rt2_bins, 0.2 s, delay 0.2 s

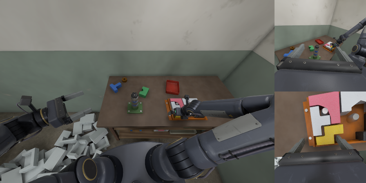R 316 -355 48, 32 -3 -95, -19 -98 -4, 110. L 317 175 348, 45 -88 -13, -88 -46 10, 110. Camera 47 -13 701, 63 -10 -77, -17 -99 0

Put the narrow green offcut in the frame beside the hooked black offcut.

0 153 144 140 126 128 119 58 127 129 128 128 128 128 0
